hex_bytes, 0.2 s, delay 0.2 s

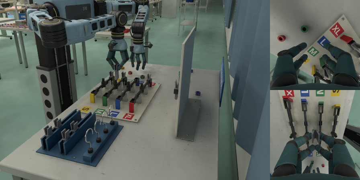R -80 354 1090, -1 100 -1, -95 -1 32, 9, tips 19 -11 130, 19 14 131, -19 6 128, -19 -6 128. L 18 430 1324, 0 100 0, 42 0 -91, 42, tips 19 29 131, 19 -29 131, -19 -29 131, -19 29 131. Base. Camera 523, 0 40 92, 100 0 0

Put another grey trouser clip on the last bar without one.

61878981A800800800FFF8008008008007ED7F38007EE7F380080A7F483E78A8CC8008038A99DF800800800800800800800800800800800800800800800
